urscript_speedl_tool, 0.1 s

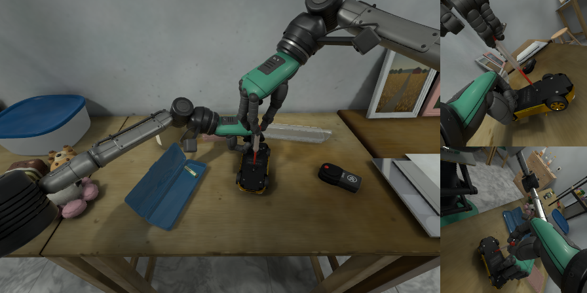R 76 239 327, -1 100 0, -92 -1 -40, 3, tips 15 38 124, 24 56 125, 6 56 125, -10 43 56, -22 42 51. L 85 366 386, 47 88 3, -88 47 -2, 0, tips 21 -44 80, 17 -50 125, 6 -44 74, -10 -40 66, -22 -38 60. Base. Head 5 25. Camera 417, -2 67 75, 100 2 0

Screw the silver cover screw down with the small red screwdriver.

speedl(in_tool([-0.006, 0.018, 0.000, 0.13, 0.10, 0.36]), a=5) # right
rq_move(255) # right
set_thumb([0.000, 0.000, 0.000]) # right
set_index([0.000, 0.000, 0.000]) # right
set_middle([0.000, 0.000, 0.000]) # right
set_ring([0.000, 0.000, 0.000]) # right
set_little([0.000, 0.000, 0.000]) # right
speedl(in_tool([0.000, 0.000, 0.000, 0.00, 0.00, 0.00]), a=5) # left
rq_move(255) # left
set_thumb([0.000, 0.000, 0.000]) # left
set_index([0.000, 0.000, 0.000]) # left
set_middle([0.000, 0.000, 0.000]) # left
set_ring([0.000, 0.000, 0.000]) # left
set_little([0.000, 0.000, 0.000]) # left
set_base([0.000, 0.000, 0.00])
set_head([0.00, 0.00])
